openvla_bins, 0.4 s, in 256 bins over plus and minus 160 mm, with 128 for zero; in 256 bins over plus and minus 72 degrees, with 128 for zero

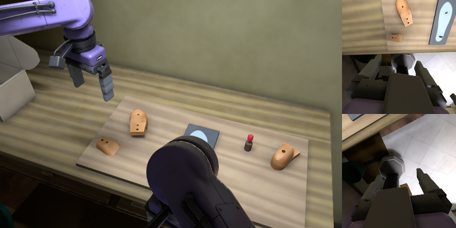R 18 220 514, 1 72 70, 84 37 -40, 94. L -201 -68 744, 1 72 70, 84 37 -40, 94. Base. Camera 755, -1 -72 -69

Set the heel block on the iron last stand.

127 127 128 128 128 128 255 128 128 129 128 128 128 255 194 130 134
